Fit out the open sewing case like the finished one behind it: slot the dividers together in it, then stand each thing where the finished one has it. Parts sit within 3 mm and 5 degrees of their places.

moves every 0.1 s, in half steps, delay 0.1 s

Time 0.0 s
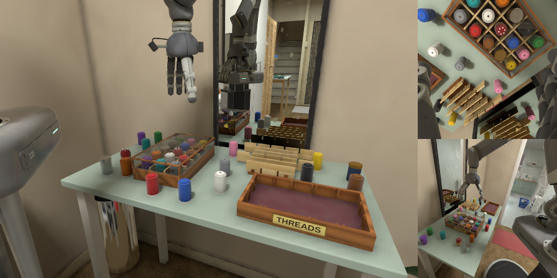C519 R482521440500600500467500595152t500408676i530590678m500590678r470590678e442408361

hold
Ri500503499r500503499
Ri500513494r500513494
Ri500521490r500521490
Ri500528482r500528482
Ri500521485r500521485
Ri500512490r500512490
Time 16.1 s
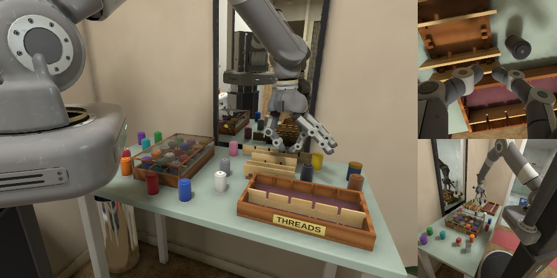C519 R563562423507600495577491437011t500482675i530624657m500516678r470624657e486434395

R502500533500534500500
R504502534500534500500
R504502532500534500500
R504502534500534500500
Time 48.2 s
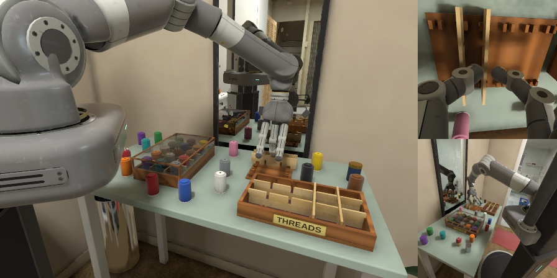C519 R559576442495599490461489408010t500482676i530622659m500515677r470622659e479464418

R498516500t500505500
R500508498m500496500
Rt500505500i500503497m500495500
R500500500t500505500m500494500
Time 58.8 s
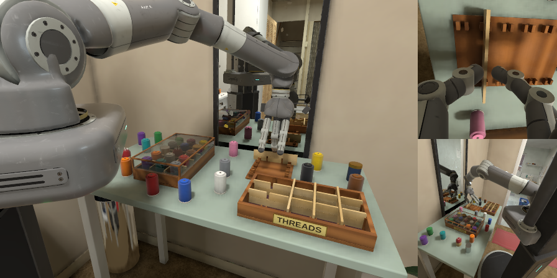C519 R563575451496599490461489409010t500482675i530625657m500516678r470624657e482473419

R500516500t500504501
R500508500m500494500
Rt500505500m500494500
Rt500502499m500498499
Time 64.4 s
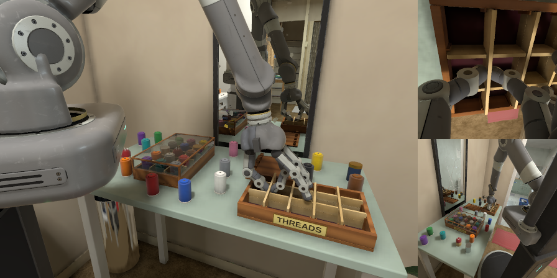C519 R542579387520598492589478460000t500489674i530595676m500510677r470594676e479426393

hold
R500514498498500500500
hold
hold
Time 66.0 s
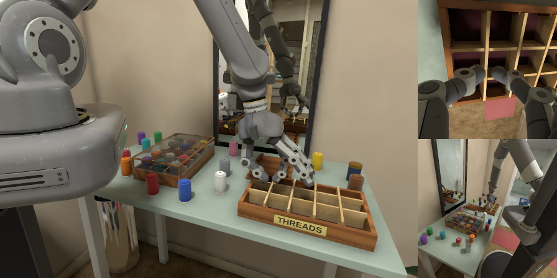C519 R540565389522597491588476460008t500485674i530605672m500516678r470603672e463418391

R436476577501486504500t500481501i500515489m500517500r500515489
R432494584501486506500i500511491r500511492
R429500586501488506500t500490500i500508493r500507494
R428504585501490504500
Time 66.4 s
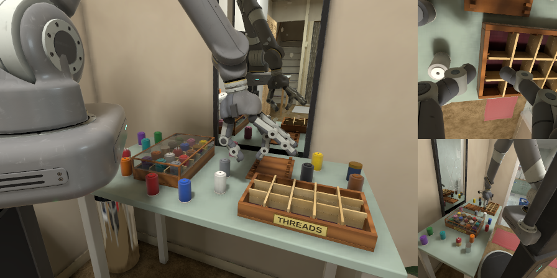C519 R526560406520598493592479467040t500468676i530621660m500531678r470622659e450416393

R428504583501490504500r500501499
R430502584501488504500
R430504584501488504500i500501499r500503497e454512518
R430504584503490505500r500504496e456516518
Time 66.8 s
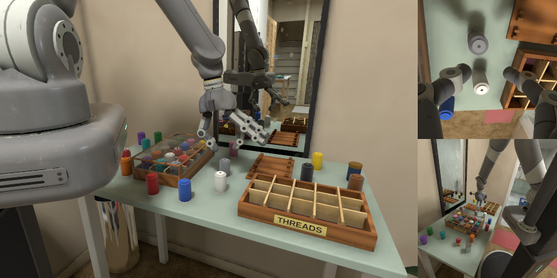C519 R510560425518598495595482475045t500465676i530624658m500533678r470622660e439419397

R428502585503490505500r500504496e461516515
R430502584501490504500
R430502584501490504500
R430504584501488504500
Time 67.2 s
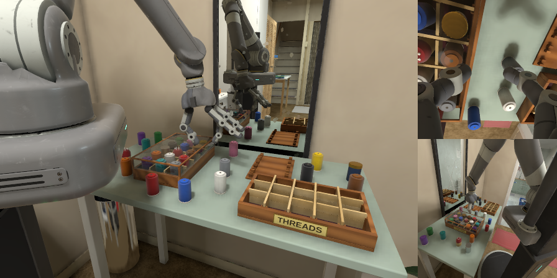C519 R494561443515599497597485482045t500465676i530625657m500533678r470621660e431423401

R430504584501488504500
R430502584501490504500
R430502584503490505500
R430502584502490507500
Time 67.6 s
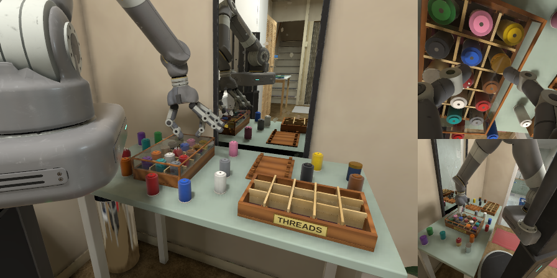C519 R477562465512599499599488491045t500465676i530625657m500533678r470621660e424428405

R432502584501490504500
R430502584501488504500
R428502583501488504500
R430502584501490504500r500505496e481544528
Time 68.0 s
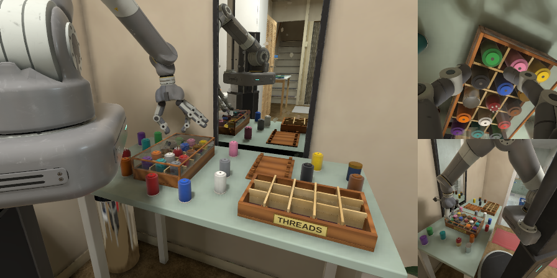C519 R463562481509600499600491499045t500465676i530625657m500533678r470621660e420436411

R432504584501490504500e483550529
R432504582501490504500r500503497e491550529
R438502575503490505500e495550528
R450500560503492505500
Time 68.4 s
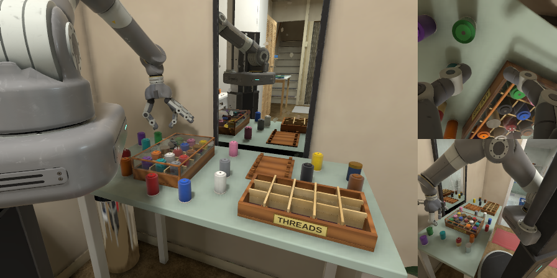C519 R447563499506600499600494506045t500465676i530625657m500533678r470625657e417448417

R465502541501494504500
R485500521
hold
hold
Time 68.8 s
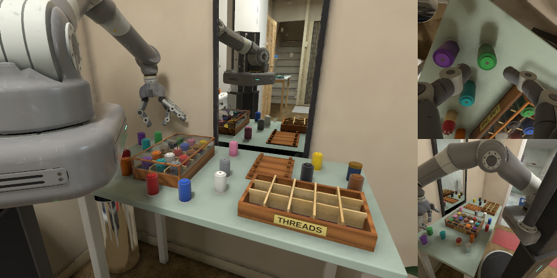C519 R441563507504600500599496510045t500465676i530625657m500533678r470625657e418453420

hold
R503524495
R504548491
R504550493
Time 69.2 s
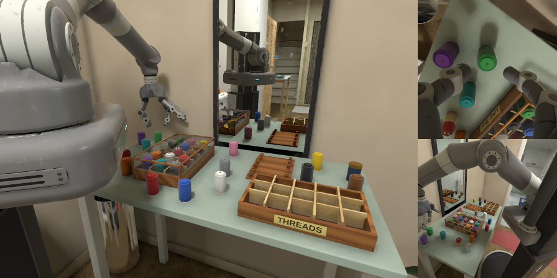C519 R442567506504600500599496510045t500465676i530625657m500533678r470625657e418454420

R500538498t500504500m500496500
R500524498t500505500m500495500
Rm500495500
R502502500t500505500m500495500
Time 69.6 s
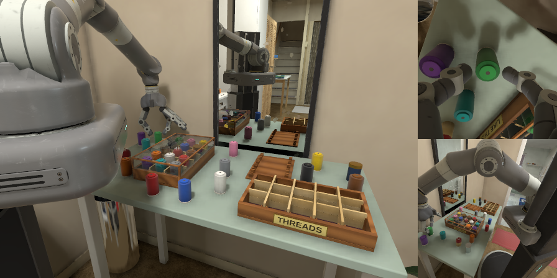C519 R442574506504600500599496510038t500468676i530625657m500530678r470625657e418457422

R500500500t500505500m500495500
Rt500506498i500498502m500490497r500498502
Rt500514496i500493506m500478492r500493506
R500494498t500518493m500471488
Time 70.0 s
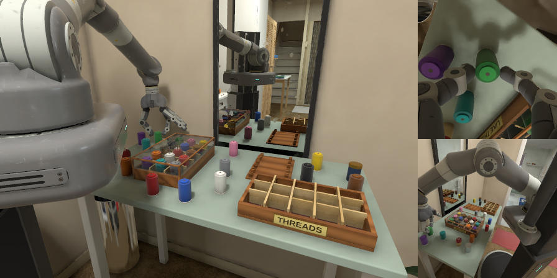C519 R442574506504600500599496510032t500471676i530624657m500527678r470624657e418457422

R500468498t500516494i500492506m500475490r500492506
R502436499t500516495i500492506m500476491r500492506
R506412491i500492506m500477492r500492506
R514408477t500515496i500492505r500492505
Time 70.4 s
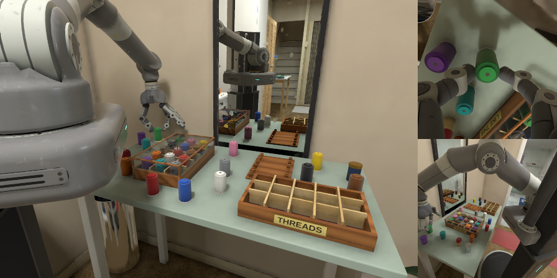C519 R442565505504600500599496510030t500472675i530614665m500526677r470615665e418450418

R532424452500498500500t500514496i500492505r500492505
R548450431500496500500i500492505m500478492r500492505
R557476417498494500500i500492505m500479493r500492505e511436457
R558492413498494500500t500513496i500492505r500492505e512446462
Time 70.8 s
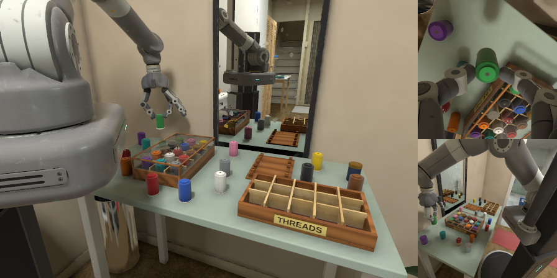C519 R450550494504600502599496512030t500472675i530605671m500526678r470605671e420434409

R559500412498496500500i500493504m500480493r500493504
R561500412498496500500
R561500412498494500500
R559500412498494500500t500512496m500481493
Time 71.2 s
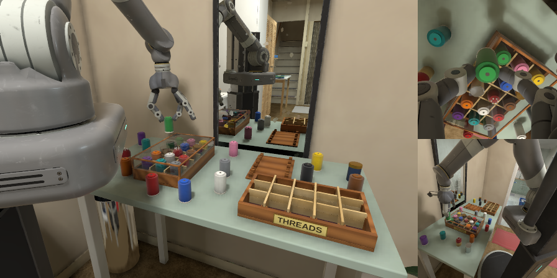C519 R463550474504600501599496516030t500472675i530598675m500526678r470598675e426423400

R561500412498496500500r500499500
R561500412498496500500m500481494
R561500412498496500500r500499500
R560500414498496500500r500498501
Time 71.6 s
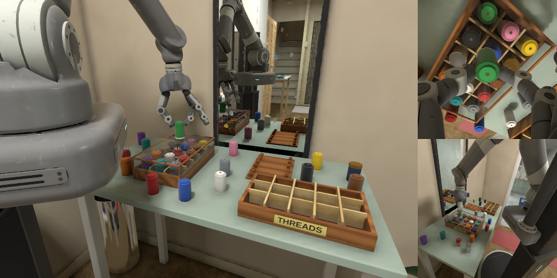C519 R477551455504600501598496520030t500472675i530597676m500526678r470597676e434415392

R560500414500494500500e529476468
R561500412500494500500e529478466
R559500412498496500500
R559500412498496500500
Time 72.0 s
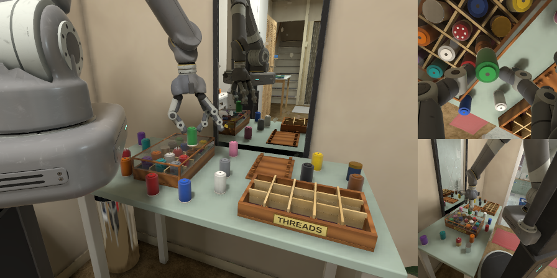C519 R490551435504600502597496524030t500472675i530597676m500526678r470595676e441410384

R561500412498496500500
R560500414498496500500
R561500412498494500500
R560500414500494500500
